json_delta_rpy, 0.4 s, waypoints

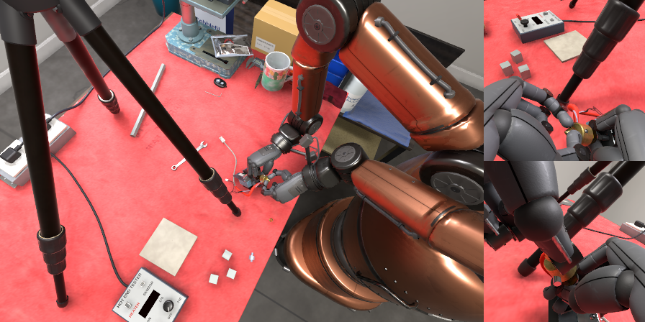R 122 -475 814, 59 19 -79, 61 -74 28, 0, tips 12 46 100, 18 33 101, 4 28 97, -8 37 47. L 119 -453 859, -20 -65 -73, -98 10 18, 2, tips 16 -26 91, 17 -44 92, 6 -36 55, -8 -34 49. Camera 358 -435 1466, -38 -15 -91, -49 87 6

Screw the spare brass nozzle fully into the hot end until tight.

{"right": {"position": {"x": -1.2, "y": -0.8, "z": 0.8}, "rotation": {"roll": 0.2, "pitch": -0.1, "yaw": 0.0}, "thumb": {"thumb_x": 6.0, "thumb_y": 22.0, "thumb_z": -15.0}, "index": {"index_x": -6.0, "index_y": -12.5, "index_z": -8.5}, "middle": {"middle_x": -0.7, "middle_y": -3.6, "middle_z": -2.7}, "ring": {"ring_x": 0.1, "ring_y": -0.7, "ring_z": 0.1}}, "left": {"position": {"x": 2.4, "y": -1.2, "z": -0.9}, "rotation": {"roll": -2.2, "pitch": -9.2, "yaw": -10.3}, "grip": 0.00, "thumb": {"thumb_x": -0.2, "thumb_y": -13.1, "thumb_z": -6.7}, "index": {"index_x": 1.0, "index_y": 10.2, "index_z": -7.1}, "middle": {"middle_x": 0.0, "middle_y": -1.0, "middle_z": -1.6}, "ring": {"ring_x": 0.0, "ring_y": -0.5, "ring_z": -1.6}}}
